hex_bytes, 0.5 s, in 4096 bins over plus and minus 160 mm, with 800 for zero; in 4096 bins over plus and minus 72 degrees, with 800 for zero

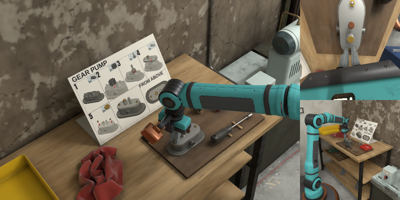R 19 1109 958, -1 100 0, 83 0 -56, 9. Camera 1190, -5 69 73, 100 7 0

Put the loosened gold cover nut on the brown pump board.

8077FC7DF7FF8031D1FF5
